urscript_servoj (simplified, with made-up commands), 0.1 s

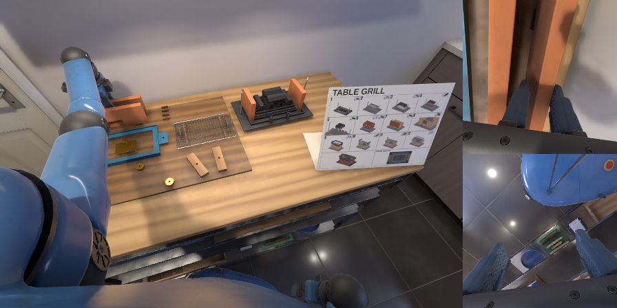R joints -1 -44 143 0 -99 1, 174 -214 780, 0 0 -100, 0 100 0, 94. L joints 40 66 34 3 -86 -100, 640 667 964, 21 12 -97, 84 48 24, 30. Torso joints 613. Base. Camera 102 17 1529, 57 14 -81, 24 -97 0
right: servoj([-0.0143, -0.7673, 2.4977, 0.0029, -1.7308, 0.0136])
right: rq_move(0)
left: servoj([0.6934, 1.1529, 0.5880, 0.0458, -1.4993, -1.7419])
left: rq_move(175)
set_torso([0.613])
set_base([0.000, 0.000, 0.0000])

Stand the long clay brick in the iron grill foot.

left: servoj([0.6941, 1.1465, 0.6059, 0.0395, -1.5394, -1.7365])
left: rq_move(182)
set_base([0.000, 0.000, 0.0002])
